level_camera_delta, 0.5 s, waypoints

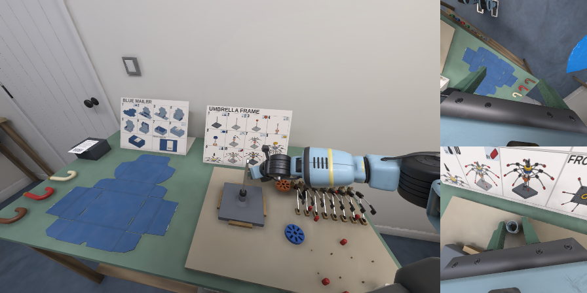R 156 507 488, -22 77 60, 94 1 34, 34. L -513 66 77, 0 100 0, -98 0 -21, 110. Base. Head -12 36. Camera 1357, 0 59 81, 100 0 0

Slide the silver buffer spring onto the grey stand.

R500472499500500500481 L500500500
